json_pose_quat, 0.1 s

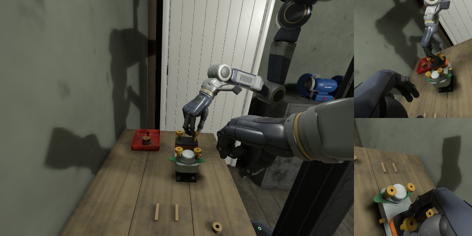R 426 -46 135, -1 0 -100, 79 62 -1, 17, tips 14 31 124, 24 64 125, 6 63 125, -10 41 57, -21 41 52. L 396 245 227, 15 -27 -95, -47 82 -31, 32, tips 15 -23 124, 24 -70 126, 7 -70 125, -10 -40 66, -21 -39 60. Base. Camera 534 518 430, -6 -92 -39, -100 4 6
{"right": {"position": [0.426, -0.046, 0.135], "rotation": [0.005, -0.438, -0.899, 0.001], "gripper": 0.017, "thumb": [0.014, 0.031, 0.124], "index": [0.024, 0.064, 0.125], "middle": [0.006, 0.063, 0.125], "ring": [-0.010, 0.041, 0.057], "little": [-0.021, 0.041, 0.052]}, "left": {"position": [0.396, 0.245, 0.227], "rotation": [0.040, -0.255, 0.954, -0.151], "gripper": 0.032, "thumb": [0.015, -0.023, 0.124], "index": [0.024, -0.070, 0.126], "middle": [0.007, -0.070, 0.125], "ring": [-0.010, -0.040, 0.066], "little": [-0.021, -0.039, 0.060]}, "base": [0.000, 0.000, 0.000]}

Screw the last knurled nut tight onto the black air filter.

{"right": {"position": [0.426, -0.045, 0.135], "rotation": [0.000, -0.605, -0.796, 0.003], "gripper": 0.002, "thumb": [0.018, 0.047, 0.119], "index": [0.023, 0.057, 0.123], "middle": [0.005, 0.056, 0.122], "ring": [-0.011, 0.042, 0.056]}, "left": {"thumb": [0.016, -0.023, 0.124], "index": [0.024, -0.070, 0.125], "middle": [0.007, -0.071, 0.125], "ring": [-0.010, -0.041, 0.065], "little": [-0.021, -0.039, 0.059]}}
